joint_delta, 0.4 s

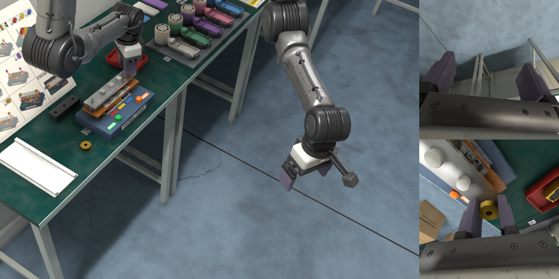R joints 13 19 -131 100 -2 -78 -141, -96 -89 117, 0 0 -100, -100 1 0, 27. L joints 21 -2 -19 70 5 -91 19, 513 105 212, 0 0 -100, 0 -100 0, 94. Torso joints 688. Base. Camera 906 -474 1022, -53 39 -75, 48 87 12

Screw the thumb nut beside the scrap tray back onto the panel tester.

R498498500491500508501489 L499500500501500499500500
